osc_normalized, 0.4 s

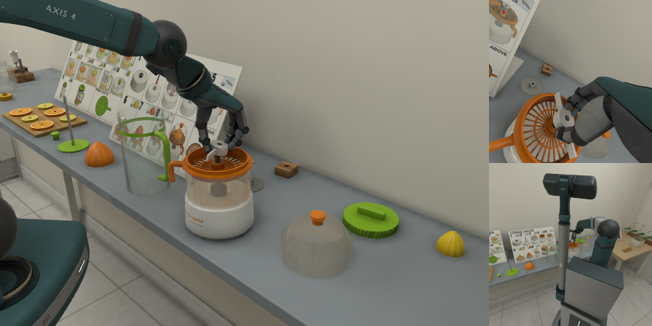R 390 281 1030, -6 3 -100, 84 54 -3, 28, tips 15 23 124, 24 67 124, 6 65 124. Base. Camera 516 -548 1398, -8 89 -44, 100 9 -1

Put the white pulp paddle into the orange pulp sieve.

[-0.012, 0.002, 0.022, 0.000, -0.216, 0.194, 0.73, -0.002, -0.016, 0.006, 0.000, 0.010, 0.006, 0.000, 0.009, 0.005, 0.000, 0.000, 0.000]
